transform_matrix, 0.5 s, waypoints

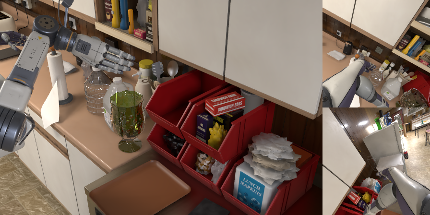R 367 -411 686, 87 2 -50, 0 -100 -4, 96, tips 15 -12 123, 21 106 124, 4 106 125, -13 107 122, -28 104 102. L 386 412 467, 50 -73 -46, -83 -56 0, 96, tips 15 12 123, 21 -106 124, 4 -106 125, -13 -107 122, -28 -104 102. Camera -243 -1304 1152, 56 64 -52, 75 -66 -2
right matrix: 0.496 -0.001 0.869 0.367 -0.035 -0.999 0.019 -0.411 0.868 -0.040 -0.495 0.686; gripper: 0.096; thumb: 0.015 -0.012 0.123; index: 0.021 0.106 0.124; middle: 0.004 0.106 0.125; ring: -0.013 0.107 0.122; little: -0.028 0.104 0.102
left matrix: 0.262 -0.826 0.500 0.386 -0.384 -0.564 -0.731 0.412 0.886 -0.001 -0.464 0.467; gripper: 0.096; thumb: 0.015 0.012 0.123; index: 0.021 -0.106 0.124; middle: 0.004 -0.106 0.125; ring: -0.013 -0.107 0.122; little: -0.028 -0.104 0.102

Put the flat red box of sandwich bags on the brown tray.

right matrix: 0.496 -0.001 0.869 0.384 -0.035 -0.999 0.019 -0.426 0.868 -0.040 -0.495 0.658; gripper: 0.089; thumb: 0.015 -0.004 0.124; index: 0.021 0.098 0.125; middle: 0.004 0.100 0.125; ring: -0.013 0.100 0.122; little: -0.028 0.101 0.104
